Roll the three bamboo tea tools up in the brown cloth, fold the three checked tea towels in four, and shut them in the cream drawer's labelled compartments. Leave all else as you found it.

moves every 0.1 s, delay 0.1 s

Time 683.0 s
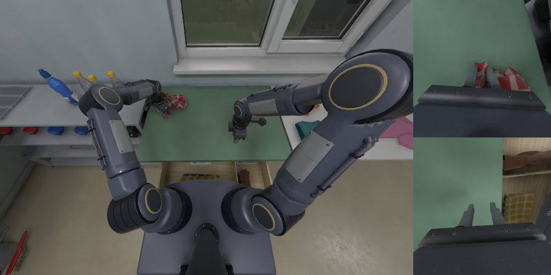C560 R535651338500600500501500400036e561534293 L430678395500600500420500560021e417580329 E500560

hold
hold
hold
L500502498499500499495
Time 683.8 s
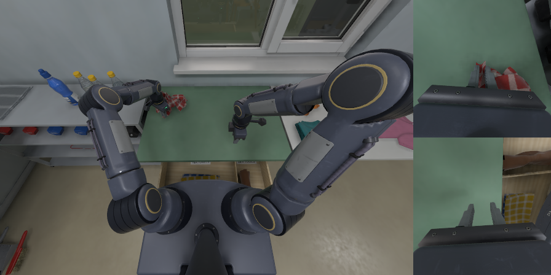C560 R535651338500600500501500400036e561534293 L430678395500600500420500560012e416580329 E500560

hold
hold
hold
L501503497499500500497
hold
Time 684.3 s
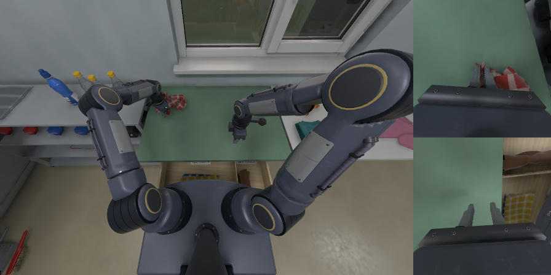C560 R535651338500600500501500400036e561534293 L430678395500600500420500560008e416580329 E500560

L501502498500500500497
hold
hold
hold
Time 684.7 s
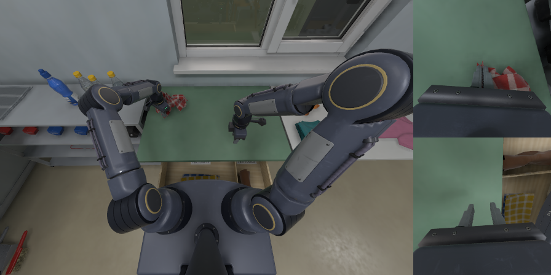C560 R535651338500600500501500400036e561534293 L430678395500600500420500560002e416580329 E500560

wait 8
L501499497
L501494496501501500500
L501488497
L501483497502501500500
L503480496502502500500
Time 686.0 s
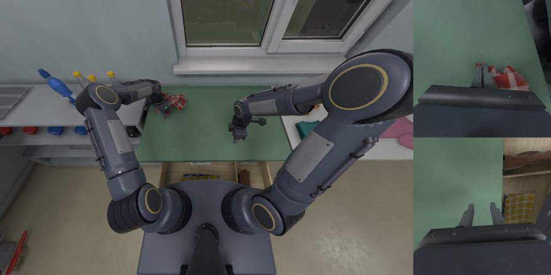C560 R535651338500600500501500400036e561534292 L430676394500600501420499561002e416577327 E500560

L503479496502503500500
L503477496502503500500
L504477495502503500500
L506473494502505500500
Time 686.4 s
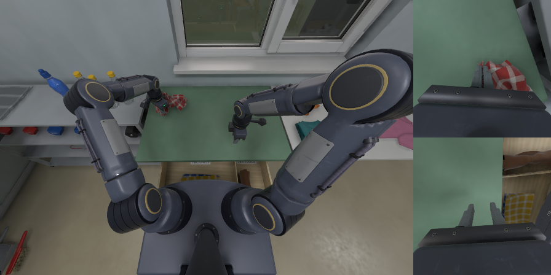C560 R535651338500600500501500400036e561534292 L431668393500600504423497563002e416571323 E500560

L507469494502506500500
L509467493502506500500
L511463493502507499500
L512462492502508499500
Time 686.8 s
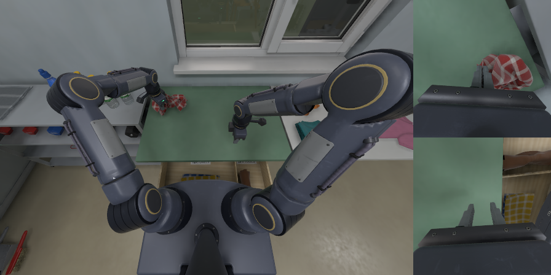C560 R535651338500600500501500400036e561534292 L434655390500600508428495569002e416562317 E500560

L513461491502509500500
L514459491502509500500
L514460491502509500500
L514461491503509500500
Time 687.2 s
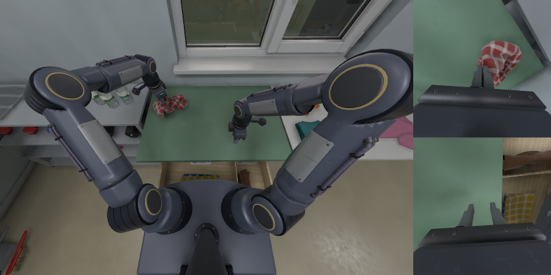C560 R535651338500600500501500400036e561534293 L439638387502599511437493577002e416553310 E500560

L514462491503509500500e500488486
L515462490502509500500
L514462490502509500500
L516460489503509500500
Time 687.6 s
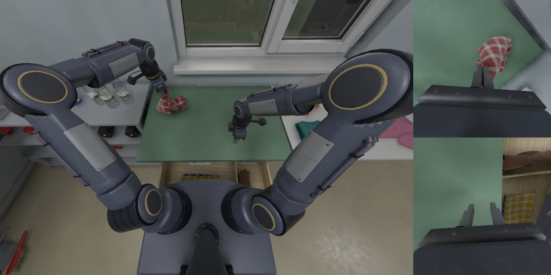C560 R535651338500600500501500400036e561534293 L445622384504599514448490585002e417547303 E500560

L516462488503509501500
L517462488503509501500
L518461488504509501500
L518462487504509501500
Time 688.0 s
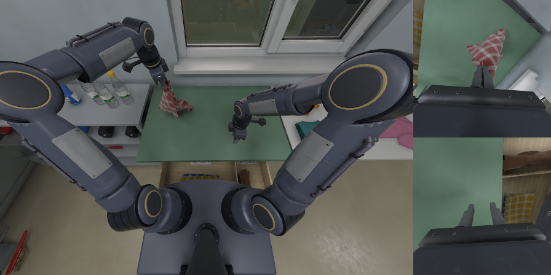C560 R535651338500600500501500400036e561534293 L452605379505598518460485591002e419542296 E500560

L517463487503509501500
L516466489502508501500
L515468490503508501500
L514470491503507501500
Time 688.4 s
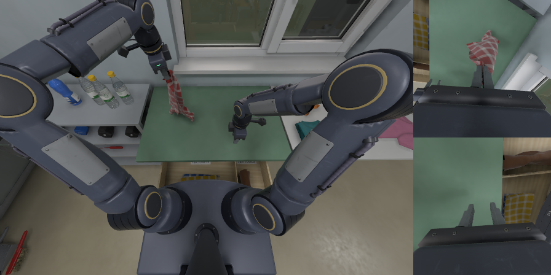C560 R535651338500600500501500400036e561534293 L460589374506597522473480594002e421538292 E500560

L512471491502506501500
L512472492501505501500
L512474492501505501500
L511475492502504501500
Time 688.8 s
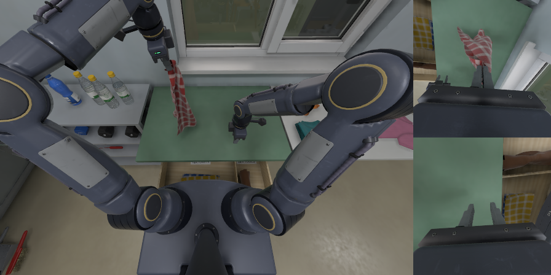C560 R535651338500600500501500400036e561534293 L465577371507597525482477596002e423537290 E500560

L511475492502504501500
L510477493502504501500
L509481495501503501500
L506485496501502501500
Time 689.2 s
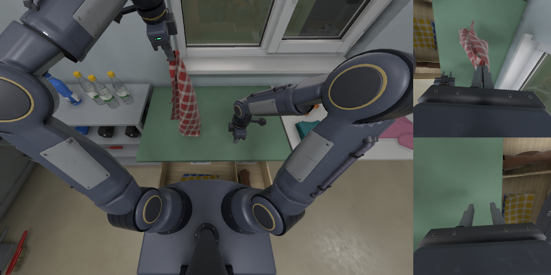C560 R535651338500600500501500400036e561534293 L470566368507596527488474596002e426536290 E500560

L504489497
L502494497500501500500
hold
hold
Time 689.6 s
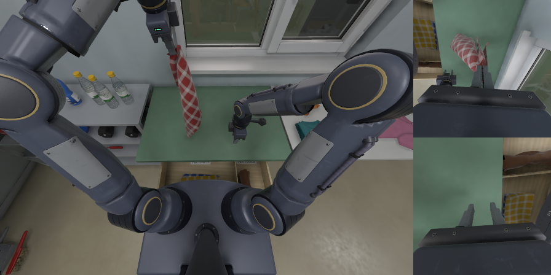C560 R535651338500600500501500400036e561534293 L472561367507596527490474596002e428536291 E500560

hold
L500500499501500500500
hold
L500499499
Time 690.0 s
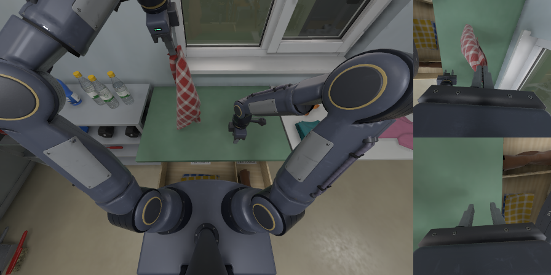C560 R535651338500600500501500400036e561534293 L472562367507596527490474596002e428536291 E500560

hold
hold
hold
hold
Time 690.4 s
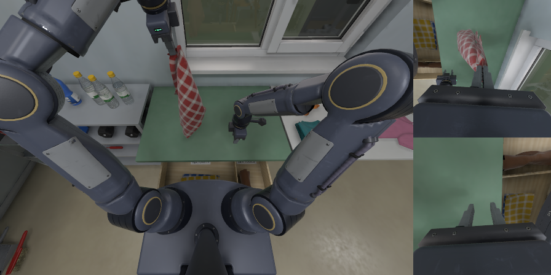C560 R535651338500600500501500400036e561534293 L472562367507596528490473596002e428536291 E500560

hold
hold
hold
hold
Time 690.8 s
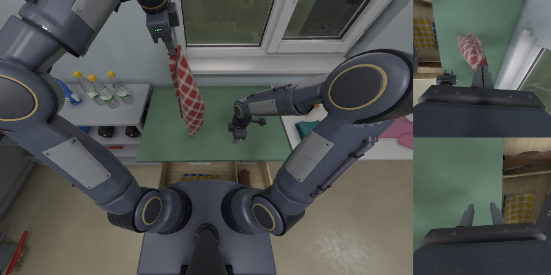C560 R535651338500600500501500400036e561534293 L472562367507596528490473596002e428536291 E500560

hold
hold
hold
hold
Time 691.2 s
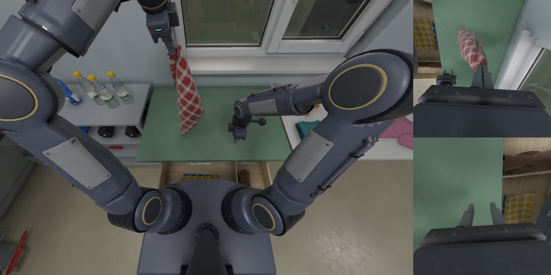C560 R535651338500600500501500400036e561534293 L472562367507596528490473596002e428536291 E500560

hold
hold
hold
hold
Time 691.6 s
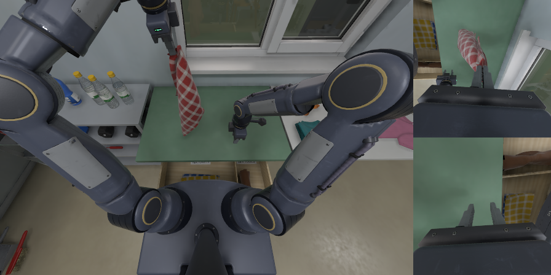C560 R535651338500600500501500400036e561534293 L472562367507596528490473596002e428536291 E500560

hold
hold
hold
hold
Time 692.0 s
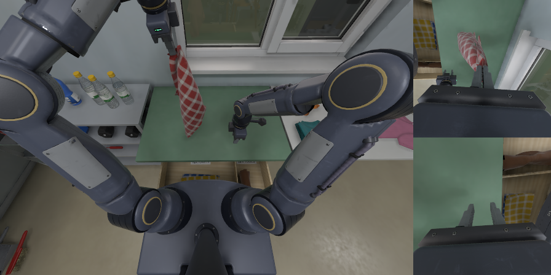C560 R535651338500600500501500400036e561534293 L472562367507596528490473596002e428536291 E500560

hold
hold
hold
hold
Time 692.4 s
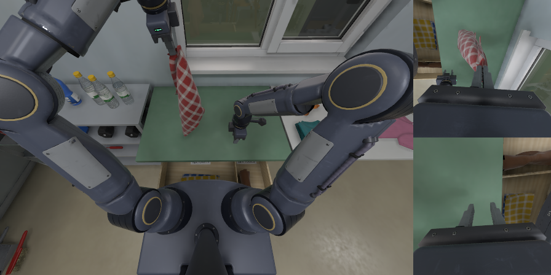C560 R535651338500600500501500400036e561534293 L472562367507596528490473596002e428536291 E500560

hold
hold
hold
hold
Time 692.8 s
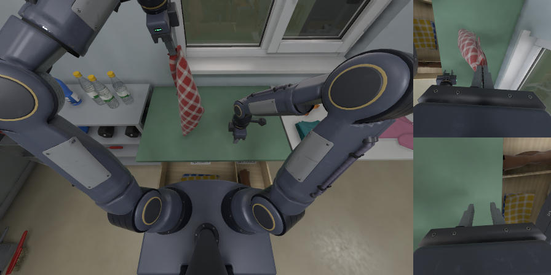C560 R535651338500600500501500400036e561534293 L472562367507596528490473596002e428536291 E500560

hold
hold
hold
hold
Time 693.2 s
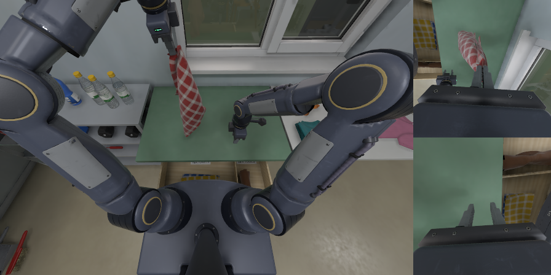C560 R535651338500600500501500400036e561534293 L472562367507596528490473596002e428536291 E500560

hold
hold
hold
hold
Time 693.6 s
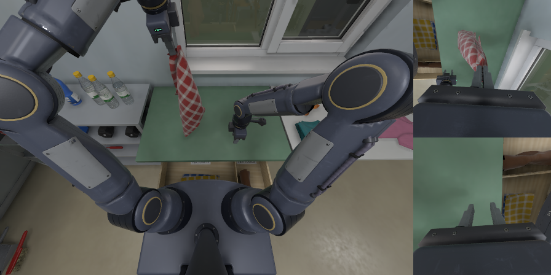C560 R535651338500600500501500400036e561534293 L472562367507596528490473596002e428536291 E500560

hold
hold
hold
hold
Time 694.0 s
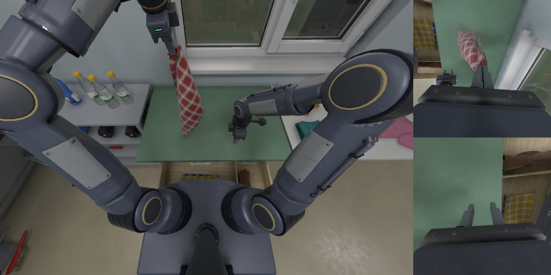C560 R535651338500600500501500400036e561534293 L472562367507596528490473596002e428536291 E500560

hold
hold
hold
hold
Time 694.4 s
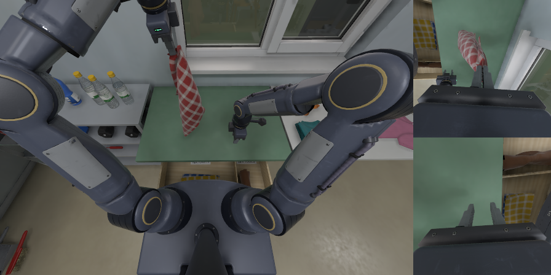C560 R535651338500600500501500400036e561534293 L472562367507596528490473596002e428536291 E500560

hold
hold
hold
hold
hold
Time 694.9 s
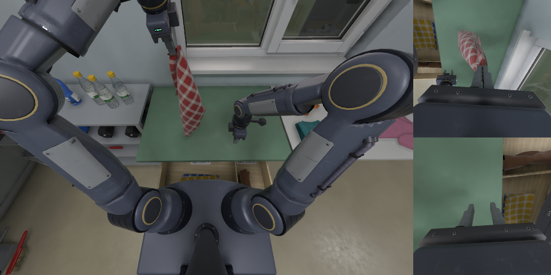C560 R535651338500600500501500400036e561534293 L472562367507596528490473596002e428536291 E500560

hold
hold
hold
hold
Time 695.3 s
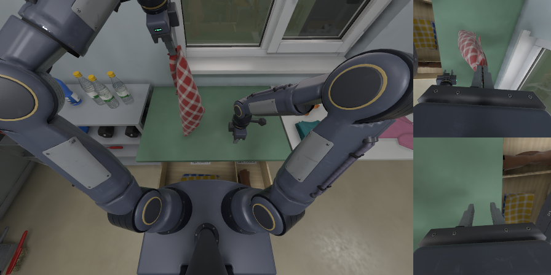C560 R535651338500600500501500400036e561534293 L472562367507596528490473596002e428536291 E500560

hold
hold
R501497501500499501500 L502499498500503501500
R502495502500499503500 L503498497500506502500
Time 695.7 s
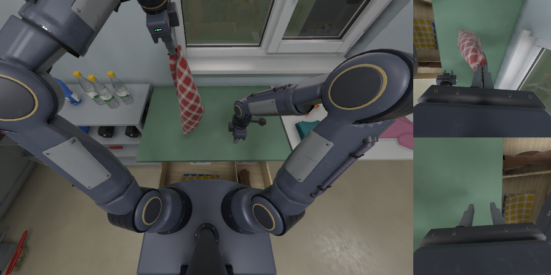C560 R535651338500600500501500400036e561534293 L472562367507596527491473596002e428536291 E500560

R504493503500498504500 L504498497500509503500
R505492504500497505500 L505498496499510504500
R505491505499497506500 L506497495499512504500
R505489506499497506494 L507497495499513504500
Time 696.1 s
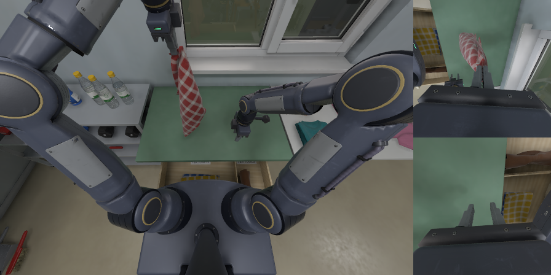C560 R536648340493600499504500400036e565534291 L474561366506597525505474596002e429536292 E500560

R506488507499497507500 L507497495499514505500
R506488507499497508500 L507497495499516505500e504504509
R507487507500496508500 L508497494499517505500
R507486507500496508500 L508497494499518506500
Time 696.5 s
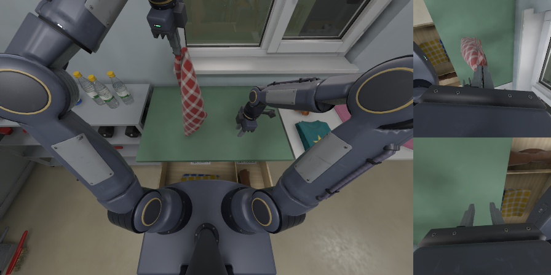C560 R539643343482598497509499400030e570534290 L477560365504597523529477593002e431537295 E500560

R507486508499496509500 L509496494499518506500
R506485508499496509500 L509496494499518505500
R506485508499496509500 L508497494499518505500
R505485507499496509500 L508498493499519505500
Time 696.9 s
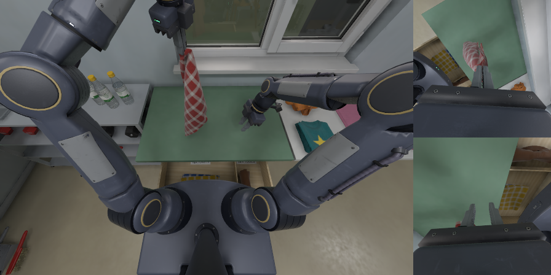C560 R542637347470595494515499401030e575535288 L481559362502598520554482582002e434538298 E500560

R505486507498496508500 L509498493499519505500
R504485507498495508500 L509497493499518505500
R503485507499495508500 L508498494499517504500
R502485506499496508500 L507499494499517504500
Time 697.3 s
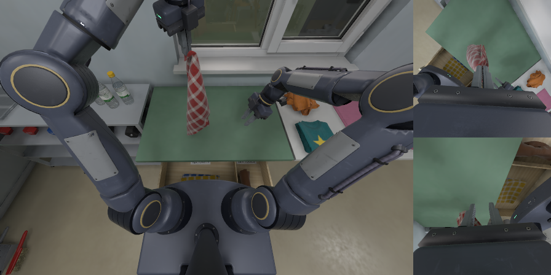C560 R544631350459591490522499403030e578537290 L485558360500598518576488564002e437538299 E500560

R501486505499496508500 L506499494499516503500
R500486505499496508500 L506499494499515502500
R498486505498496507500 L507499494499515502500
R498486505497496507500 L507499494499515502500
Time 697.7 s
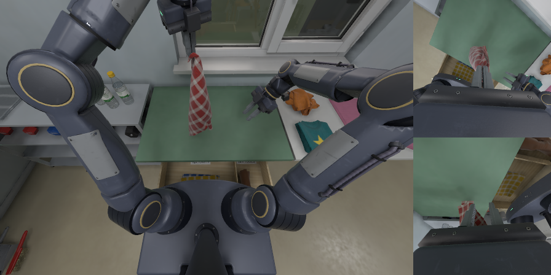C560 R544625353449585485528501404030e580539292 L488558358500599517589492545002e439539301 E500560

R497484505497495507500 L507499493499516502500
R496483505497495508500 L507499493499517502500
R496483504497495508500 L507499492498518502500
R496483504497495508500 L507500493498517502500e506500500
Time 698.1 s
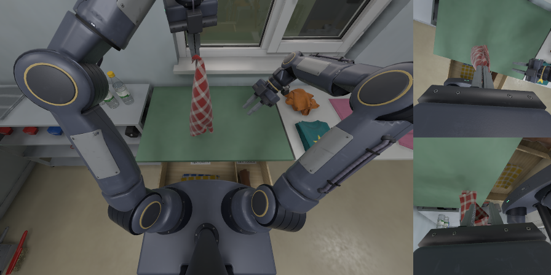C560 R543618356441578477535499406030e581542296 L491558356501599515598496521002e440539302 E500560

R495482505497495507500 L507500493499517502500
R494481505496494507500 L507499493499517502500
R494482504496494508500 L507499493499517502500e506499500
R494483504496495508500 L507499493498517502500e507497497
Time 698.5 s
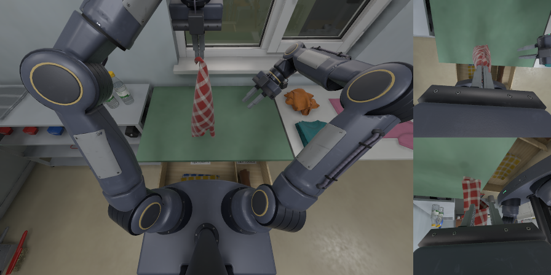C560 R541610358436570468543499410030e582545301 L495558353501599512600499496002e442539302 E500560

R494483504497495507500 L507499492498516502500e507497497
R493483504496495507500 L507499493499515501500e507498497
R493484503496495507500 L506500494499515501500e507498496
R493484503497495506500 L505499494499514502500e508498496
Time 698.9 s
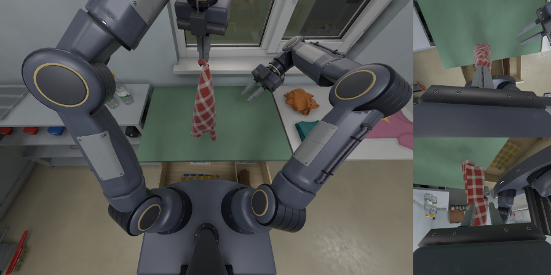C560 R539603360431560459550499413030e582549307 L498558351501599510596502472002e445538300 E500560

R494485503497495506500 L505499493499513502500e508498496
R495487502497496506500 L505499494499512501500e507498497
R495489502497497505500 L504499495499511501500e506498497
R495490501498497504500 L503499495499509501500e505498497
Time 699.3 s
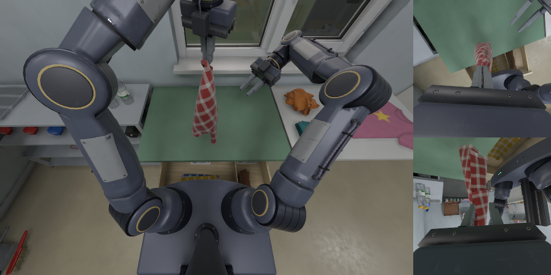C560 R537597362429552452556499417030e581553312 L500558349501600508589503454002e448536298 E500560

R496491501498497503500 L502500496500508501500e505499498
R497493501498498502500e503510507 L502499497500506500500e504500498
R498495500499499502500e506509505 L501499497500504500500
R499496499e506506503 L501499497500503500500
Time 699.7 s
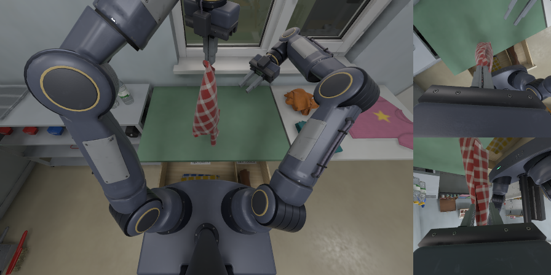C560 R535594363429548448559499419030e581556315 L502558348500600507583504445002e450536297 E500560

Re503504502
hold
hold
hold
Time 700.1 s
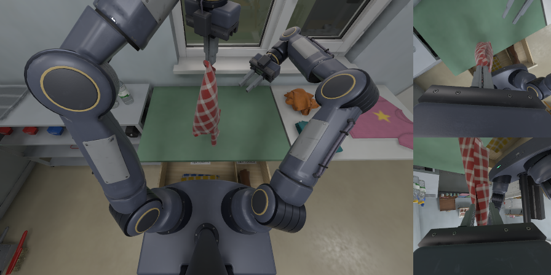C560 R535593363429547448559500419030e582558315 L502557347500600507582504443002e450535297 E500560

hold
hold
R498499499 L498500499
hold
hold
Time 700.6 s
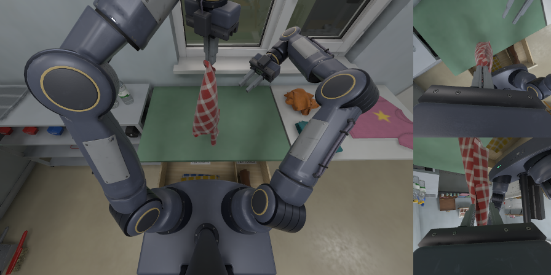C560 R535593363429547448559500419030e582558315 L502558347500600507582504443002e450535297 E500560

hold
hold
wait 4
R497503498501499499500
R495507497502498498496
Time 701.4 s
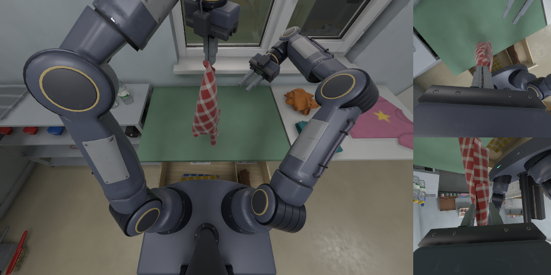C560 R535593363429547448559500419030e582558316 L502558347500600507582504443002e450535297 E500560

R493511497502497497500
R491513497502496496492
R490515497503495496500
R489515496504495496500
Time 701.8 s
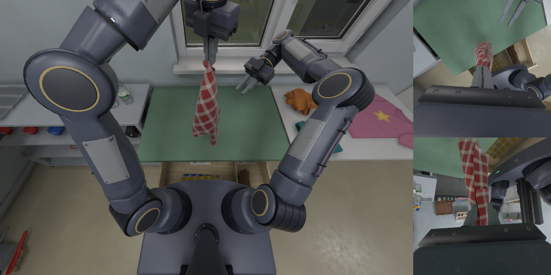C560 R532599362434552446563499423022e581558316 L502558347500600507582504443002e450535297 E500560

R489515496504495495500
R488515496504494495500 L499499498
R489512496504494497500
R489510496503494497500
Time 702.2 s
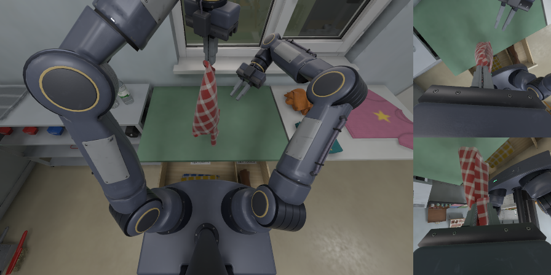C560 R527606361442559444570500428022e577557318 L502558347500600507582504443002e450535297 E500560

R490507496503493497500
R490506496503492498500
R489505495503490499500
R489505495503488498500
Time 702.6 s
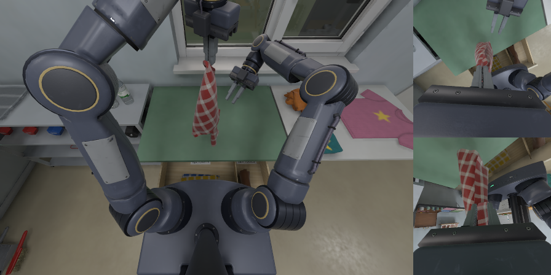C560 R523609359451563440577500436022e574558320 L502558347500600507582504443002e450535296 E500560

R489504495503487498500
R489503495503487498500
R490503495503487498500
R491503495503487498500
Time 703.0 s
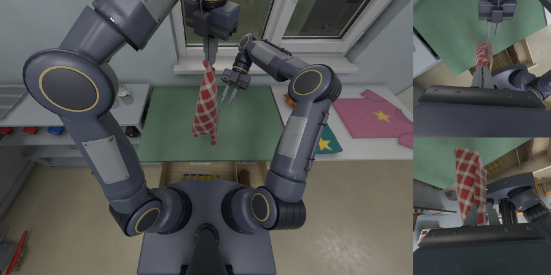C560 R519611358465567435588500453022e568560323 L502558347500600507582504443002e450535296 E500560

R491503495503488499500
R492502496502490499500
R495501497502493499500
R497501497502495499500e491498501
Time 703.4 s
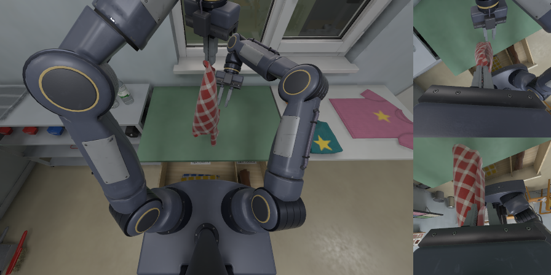C560 R515612356477570433595500468022e562561325 L502558347500600507582504443002e450535296 E500560

R498499498501497500500
hold
R500500499
hold
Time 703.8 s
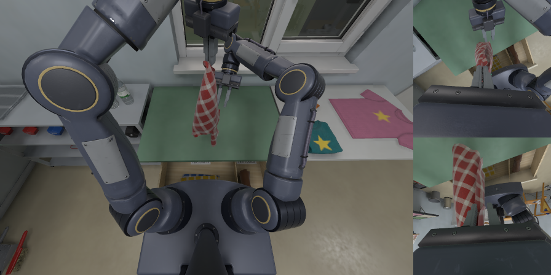C560 R515613356480571433596500471022e560560325 L502558347500600507582504443002e450535296 E500560

hold
hold
R499499497
R498499495
R497499492499500500500
